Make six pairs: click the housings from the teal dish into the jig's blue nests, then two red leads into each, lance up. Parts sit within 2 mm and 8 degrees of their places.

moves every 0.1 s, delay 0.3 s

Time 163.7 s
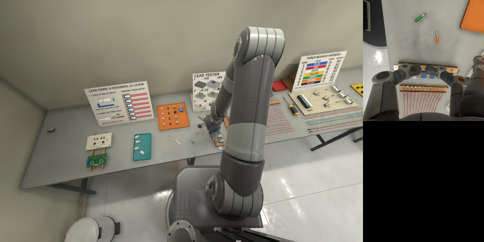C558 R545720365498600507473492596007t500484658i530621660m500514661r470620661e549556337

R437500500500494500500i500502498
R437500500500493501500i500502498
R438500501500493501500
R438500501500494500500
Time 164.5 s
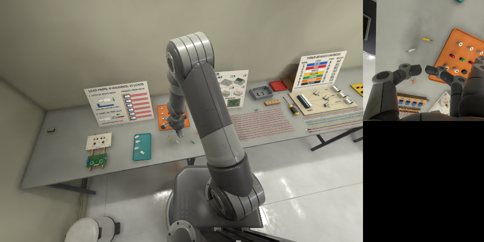C558 R489719366497600506454494589007t500484658i530623659m500514661r470625657e506557330

R438501500500493500500
R438504500500493500500
R439509501501494501500e467524487
R441513501501494501500
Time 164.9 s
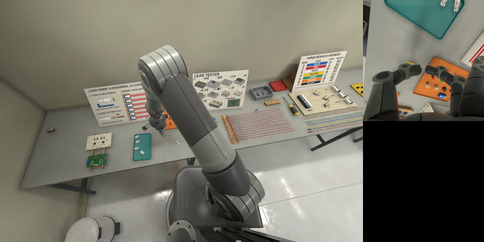C558 R461719366496600506445493583007t500484658i530623659m500514661r470625657e489562323

R445518500500494501500
R453520501500495501500
R466518501501496501500
R478512501
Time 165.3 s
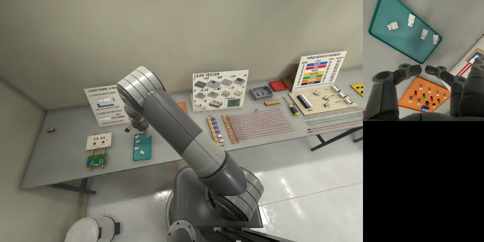C558 R434723367496600505437493577007t500484658i530623659m500514661r470625657e474572318

R490505500
hold
hold
hold
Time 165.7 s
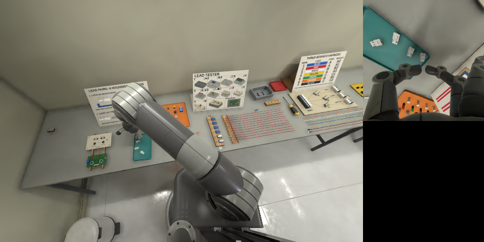C558 R420730367496600505433493574007t500484658i530623659m500514661r470625657e467585317

hold
hold
hold
R499509499500502500500
R497518497500504500500
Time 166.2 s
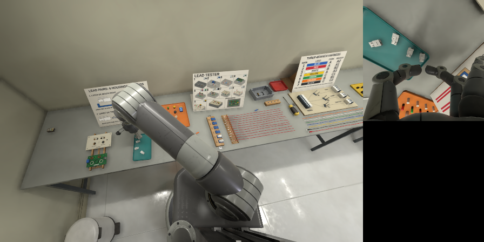C558 R420730367495600505434493574007t500484658i530623659m500514661r470625657e466585316

R497521497500503499500
R498519498500502500500
R499515499
R500510500
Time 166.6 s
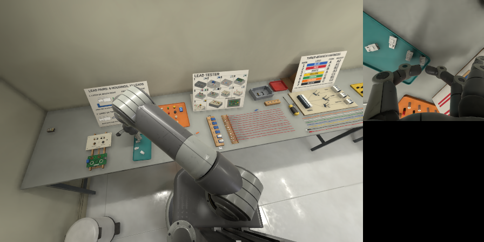C558 R419736366495600505436493577007t500484658i530623659m500514661r470625657e465589316

R500504500500500500500
hold
hold
hold
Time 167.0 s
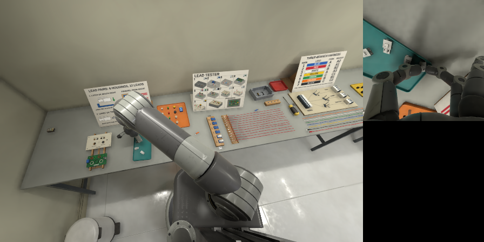C558 R419742366496600505437493578007t500484658i530622659m500514661r470625657e464595317

R500500500
hold
hold
Rt500505500i500502498m500494499
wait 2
Rt500504500m500496500
Rt500501499i500502498m500496498r500498501
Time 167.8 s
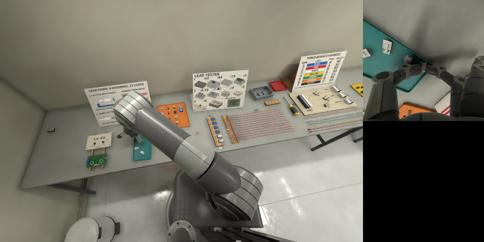C558 R419742366496600505437493578005t500484658i530622659m500513660r470625657e463595317

Rt500504497i500499501m500492495r500494505
Rt500506495i500495504m500488492r500493506
Ri500492506r500492506
Rt500507496i500491506m500488493r500492506
Ri500492506r500492506
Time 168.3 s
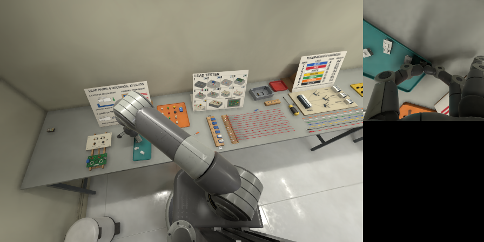C558 R419741366496600505437493578000t500487658i530621661m500510661r470622659e464595317

R500497500i500492505r500492505
R500493500i500492505r500492505
R500489500i500496502r500492505
R501487500t500508495i500495503r500492505
